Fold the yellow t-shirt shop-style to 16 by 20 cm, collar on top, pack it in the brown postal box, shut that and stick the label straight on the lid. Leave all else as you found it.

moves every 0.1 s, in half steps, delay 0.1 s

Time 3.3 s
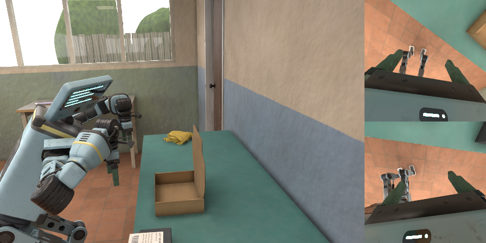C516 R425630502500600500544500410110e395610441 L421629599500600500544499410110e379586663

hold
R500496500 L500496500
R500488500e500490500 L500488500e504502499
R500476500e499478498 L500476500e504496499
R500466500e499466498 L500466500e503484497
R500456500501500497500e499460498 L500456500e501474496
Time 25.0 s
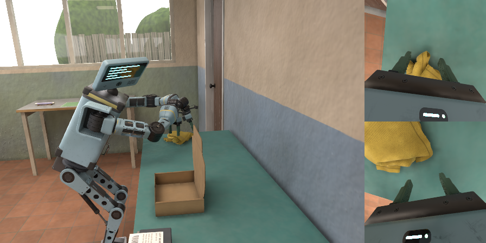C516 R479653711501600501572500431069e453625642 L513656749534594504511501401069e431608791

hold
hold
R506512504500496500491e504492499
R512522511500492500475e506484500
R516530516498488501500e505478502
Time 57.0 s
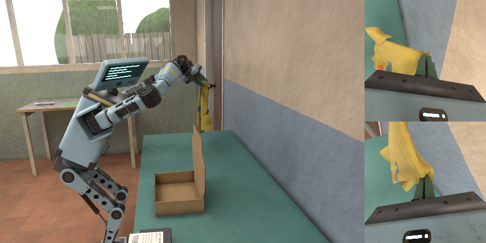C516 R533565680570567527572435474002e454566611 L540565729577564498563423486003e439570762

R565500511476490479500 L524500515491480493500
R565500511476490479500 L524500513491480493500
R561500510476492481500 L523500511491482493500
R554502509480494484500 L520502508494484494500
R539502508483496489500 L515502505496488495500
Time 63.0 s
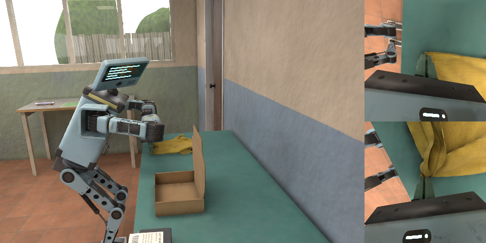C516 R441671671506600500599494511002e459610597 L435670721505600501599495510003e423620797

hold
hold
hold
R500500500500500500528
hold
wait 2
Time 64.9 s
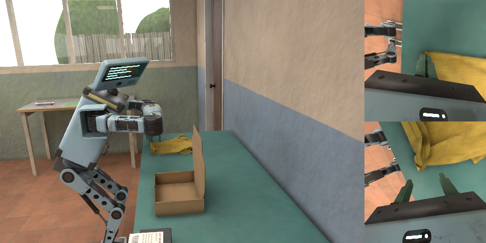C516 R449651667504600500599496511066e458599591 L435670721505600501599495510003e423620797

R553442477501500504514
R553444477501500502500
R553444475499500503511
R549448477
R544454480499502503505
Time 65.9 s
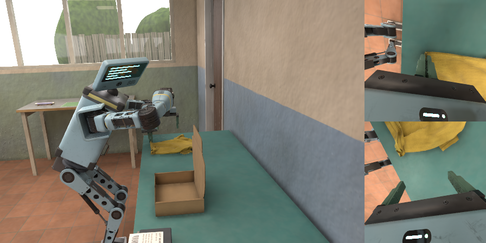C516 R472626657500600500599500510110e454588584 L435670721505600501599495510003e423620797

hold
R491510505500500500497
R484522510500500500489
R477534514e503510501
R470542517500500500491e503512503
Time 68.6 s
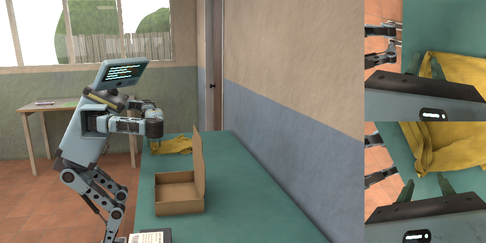C516 R447660671500600500599500511060e459605594 L435670721505600501599495510030e423619797

R528484495 L503460503500500500510
R540482494500498500500 L511444507501502502500
R551484495500496500503e498484488 L530442513501508502509
R560488496501494502500e499486490 L555454519499516503500
R564492497500492500500 L572464524499518503508
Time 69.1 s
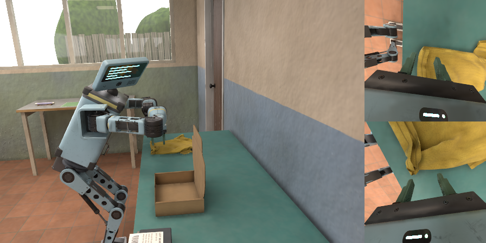C516 R456656670500600500599500512063e458602592 L439659723505600501600495508049e424613798

R567498498500490500500 L579472525501520502500e503474501
R568500500500490500500 L581476525501522502508
R568502500500490500500 L583476524501522502500
R568504500502488499504 L583476524501522502508
R568502502501488497500 L583476526501522502500
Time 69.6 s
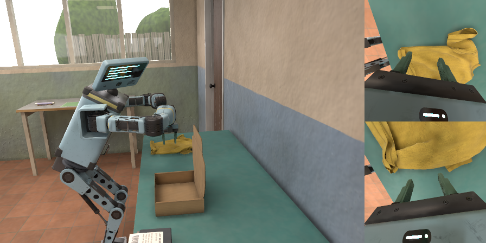C516 R476655669499600500597501522064e459602594 L462650730502600500599498486072e426606797

R568502502499490498500 L581476527500522500508
R568500500500490500500 L581476525500522500500
R564500501500490500503e503494520 L578478524500520500506
R559500500501490497500e507492525 L573480521500518500500
R549500500501492497500e505496521 L560484519500516500503
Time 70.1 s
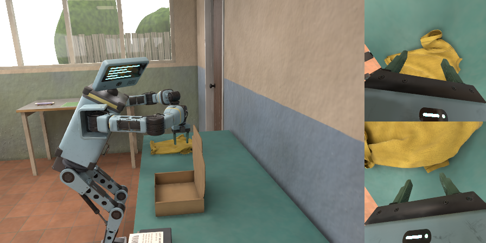C516 R495656669499600500595501532070e460601601 L485643737500600500594500467087e432603790

R535504498500494500500 L543488515500512500500
R523500500 L528488507500506500500
hold
hold
hold
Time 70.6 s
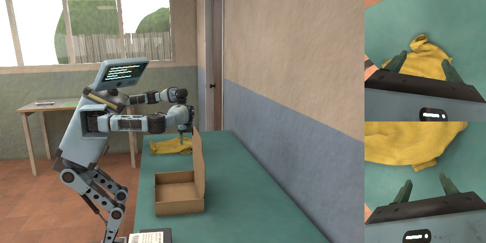C516 R502656669499600500593501536070e461601603 L493641740499600500592501460090e434601787

hold
R501500502500498500497 L501506502502496499496
R500502506500496500490 L499512503502488499489
R500504511500494500500 L497516503500480500500
R500506513500494500491 L496520506500476500490
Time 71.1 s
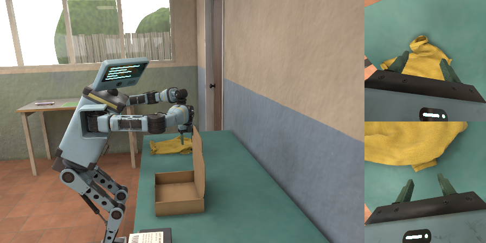C516 R501657670499600500593500538060e461601604 L493643740500600501594500466079e434602788

R500506513499492498500 L496526508500472500500
R500506513499492498489 L496528508500468500490
R499508515500492500500 L496528508499466498500
R499512515500490500495 L496528508499466498491
R500516513500492500500 L496528508500466500500
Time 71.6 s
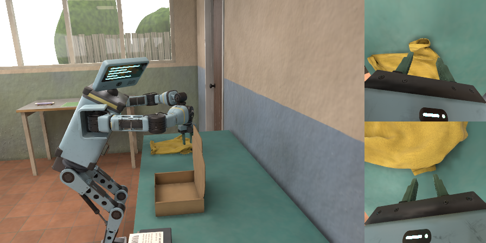C516 R501658673500600500590500544040e461602607 L492649742500600500600500491059e432605790

R501518508500494500500 L496528506500466500490
R499520504 L496528506500466500500e494508506
R499520504 L496530506500468500494
R501518502 L496538506500474500500
R500518500500500500497 L498548505500480500500
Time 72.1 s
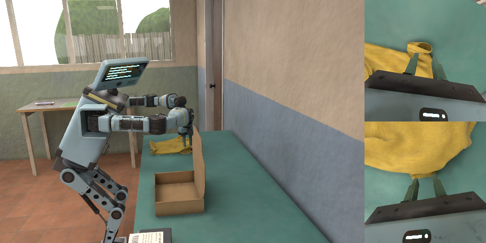C516 R501663675500600500588500548034e461605609 L491657744500600500597500523034e430609792

R500514500 L499542503500490500500
R500510500 L500534500
hold
L500506500500500500497
R500500500
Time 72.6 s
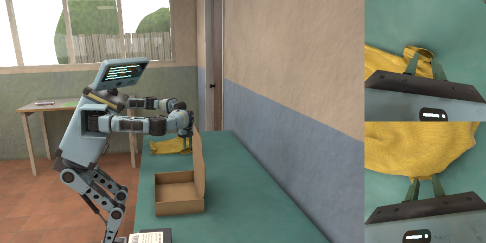C516 R501666675500600500588500548031e461607610 L490667744500600500595500532034e430613792

L500500500
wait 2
R500502500 L498502501
R500506500 L497504503
R499510498 L495508504
R497510499 L495510504
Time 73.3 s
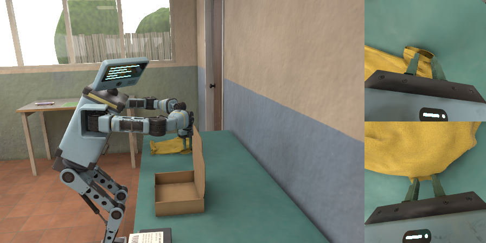C516 R501667675500600500588500548031e461607610 L490667745500600500595500532031e429613792

R497510499 L493510505
R500510500 L495508504
R500510500 L495508504
R500510500 L497510503
R500512500 L496510501
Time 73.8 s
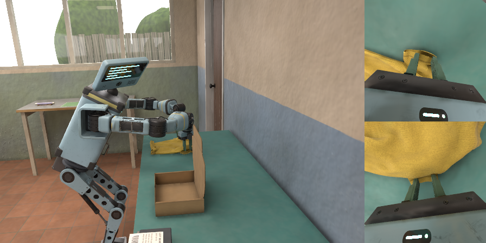C516 R501670675500600500588500548031e461608609 L488670746500600500595500532031e428615793

R500510500 L498510501
R500510500 L500510500
R500510500 L502508499
R500508500 L502508499
R500506500 L500508500
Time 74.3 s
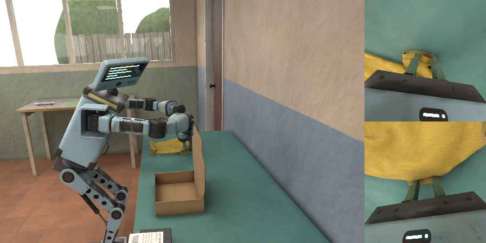C516 R501673675500600500588500548031e461610610 L488672746500600500595500532031e428616794

R500506500 L500506500
R500508500 L500506500
R500510500 L500508500
R500500500 L500500500
hold
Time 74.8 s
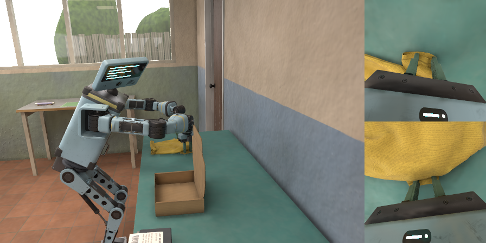C516 R501673675501600500588500548031e461611610 L488674746500600500595500532031e427616793

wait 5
R500504500 L500502500
L500504500
R500506500 L500506500
R500506500500500500495 L500506500500500500496
hold
L500508500
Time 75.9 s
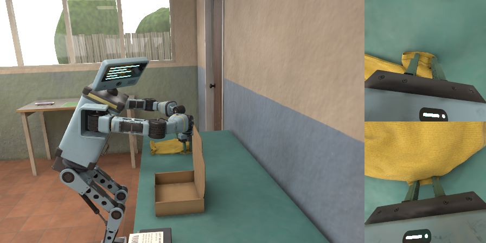C516 R501673675501600500588499548027e461611610 L488674746500600500595499532027e427616793

R499508498
R499508498500500500496 L498508501500500500495
hold
R499506498499500503495 L500508500501500502495
hold
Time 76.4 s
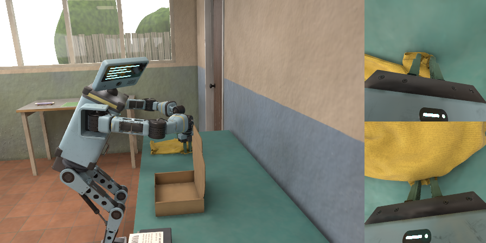C516 R501674675501600500588499548018e461611609 L488674746501600500595499532018e427616793

R500508500501500502495 L500506500500500500496
L500506500500500500500
R497508499498500501496 L500508500501500502495
hold
R500508500499500503497 L498508501500500500497
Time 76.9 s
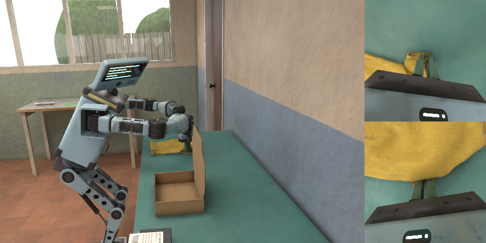C516 R501674675501600500588499548009e461611609 L488674746500600500595499532009e428616793

R500506500501500502500
R499508498
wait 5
R500506500
hold
R500508500
hold
hold
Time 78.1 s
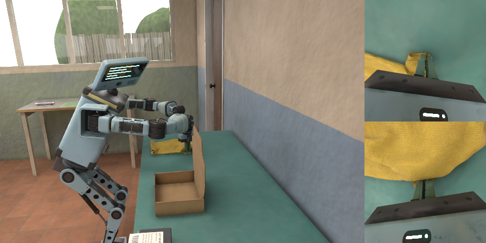C516 R501674675501600500588499548004e461611609 L488674746501600500595499532005e427616794

hold
hold
hold
hold
hold
hold
hold
hold
hold
hold
hold
R499506498
hold
R500508500
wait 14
R500506500
hold
R500508500
hold
hold
hold
hold
hold
hold
hold
hold
hold
hold
R500506500
hold
hold
hold
hold
R499500496 L501506502
R500494494498504501500 L501504502
R500486489498510501500 L500500500
R501480485501514502500 L501498502
R500484481501518502500 L501494502
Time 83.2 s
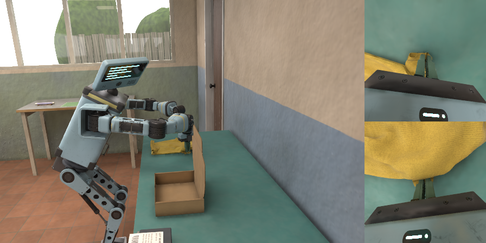C516 R501671673500600500590500544004e461610607 L488673746500600500595499532004e427616794

R500492481500522500500 L501490502501500502500
R500496481500522500500 L503490501
R500498481498524501500 L505492502
R499500479498524501500 L503492503
R499500479500522500500 L503490503498498501500
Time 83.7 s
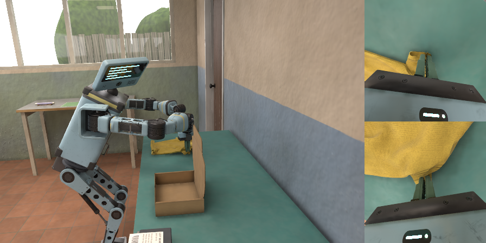C516 R501669669500600500596500526004e460609603 L489671746500600501595500532004e428615793

R499498479500522500500 L504492505
R500498481500522500500 L506494504
R500500483500522500500 L506496504
R501500485500520500500 L506498504
R500498487500514500500e499494490 L504498505
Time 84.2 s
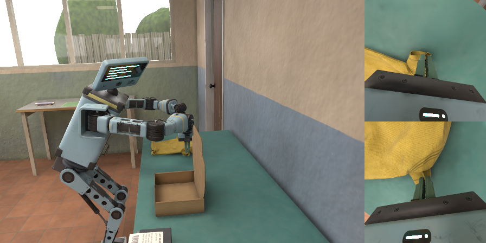C516 R501669663500600499600500505004e459610598 L490669747499600500594501533004e428614793

R499498492500510500500e499492492
L501500502
R499502498
hold
hold
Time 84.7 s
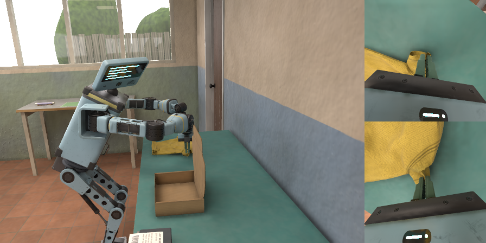C516 R501669661500600500600500497004e459609597 L491669748499600500594501533004e428614793

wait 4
R501500496
R501500491
R500500489
R501500491
R501500491
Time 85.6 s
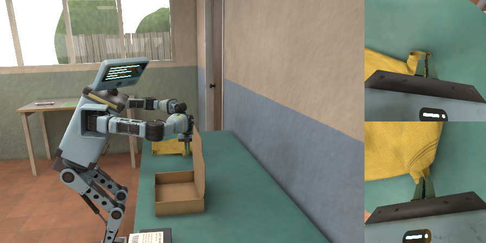C516 R501669659500600500600500497004e459609595 L491669748499600500594501533004e428614793

R501500491
R500500489
R501500491
R501500491
R501500491
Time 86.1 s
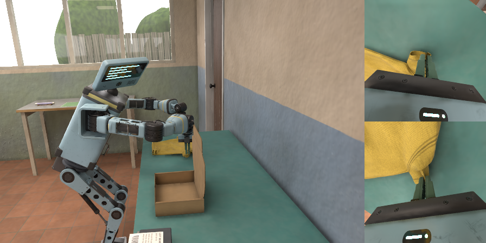C516 R501669657500600500600500497004e458609593 L491669748499600500594501533004e428614793

R501500491
R501500491
R501500491
R501500491
R501500491
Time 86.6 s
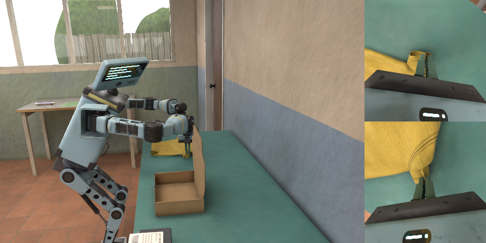C516 R501669655500600500600500497004e458609592 L491669748499600500594501533004e428614793

R501500491
R501500491
R500500489
R500500489
R501500491
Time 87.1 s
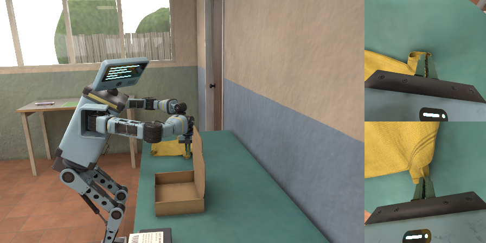C516 R501669652500600500600500497004e457609590 L491669748499600500594501533004e428614793

R501500491
R501500491
R501500491
R502500493
R501500496
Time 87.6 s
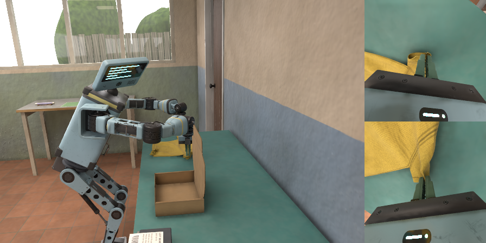C516 R502669650500600500600500497004e456609588 L491669748499600500594501533004e428614793

hold
hold
hold
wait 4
R500508500 L500506500
R500514500 L500514500
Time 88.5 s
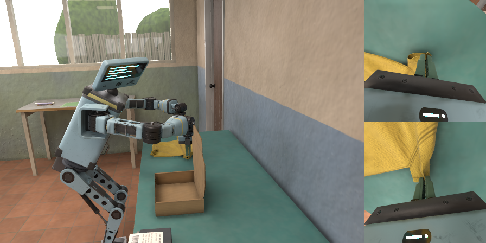C516 R502669649500600500600500497004e456609587 L491669748499600500594501533004e428614793

R500516500 L500516500
R500512500500500500530 L500510500500500500530
L500506500
R500502500
hold
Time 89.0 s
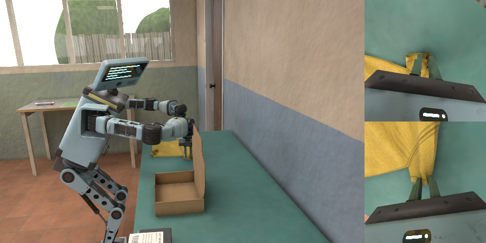C516 R502672649500600499600500497032e456611588 L490672748499600500594501533032e428616793

hold
hold
L500496500500500500503
R498492501 L500484500
R497480499500500500506 L497468499500502500508
R497468499 L490450497500504500500
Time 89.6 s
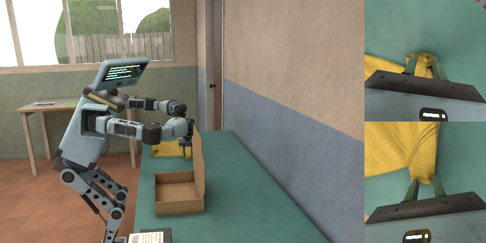C516 R502671649500600500600500497034e456610587 L491671748499600500594501533037e428615793

R496460499500502500506e501476496 L485438493500508500506
R490454501500504500500e500472494 L476446485500518500500
R482452504500508500507 L467462480500530500505
R477456508500512500500 L465472478501534502500
R472462512501516502506 L466476476501534502506
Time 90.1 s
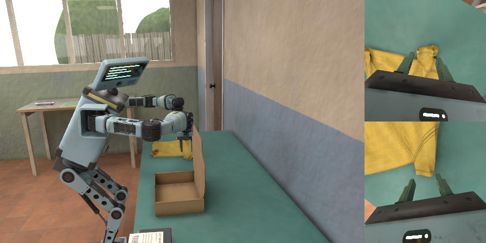C516 R499659650500600500600500492053e456604585 L484656744500600500599500516056e427609796

R470468512501520502500 L466480476500534500500
R470472512500520500505 L466480476500534500505
R469474513500520500500 L464478476500534500500
R469474513500520500506 L464478476500534500505
R470472512500520500500 L466480476500534500500
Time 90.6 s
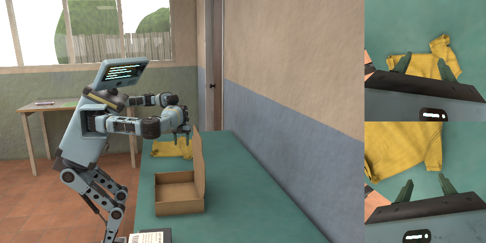C516 R491651653500600500597500476064e456601585 L476651738500600500599500486067e427607797

R470472512500520500506 L466480476501534502506
R470474512501520502500 L466480476501532502500
R469474513501520502506e501482504 L466478476500532500505
R470474512500518500500e501480504 L466478476498534501500e502484499
R469472513500518500505 L466480476498534501505e502474499
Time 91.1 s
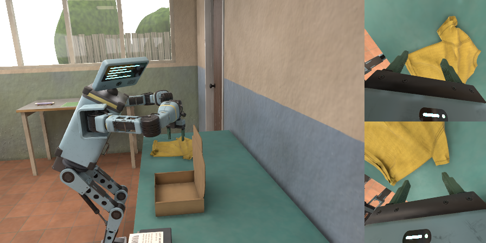C516 R483644656500600500591500458082e456598585 L466645732500600501590500456083e427605796

R470474512500520500500 L466480476500534500500
R471474514500520500506 L465478474500534500505
R469474513501520502500 L466478476501534502500e506476494
R469472513501520502505 L467480478501534502505e504464494
R472476512500518500500 L469482479500530500500
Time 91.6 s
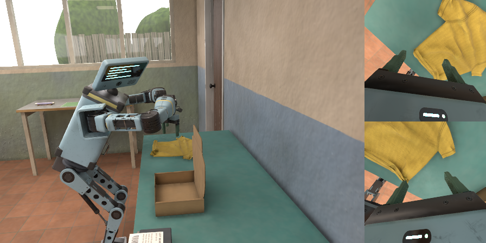C516 R475637660500600500581500441093e456594586 L457639725500600501570500429093e428599795

R476480510500516500500 L472484480500526500500
R482484508500512500500 L478488485500520500500
R487488507500508500500 L483490489500516500500
R492494503
R498498501500502500503
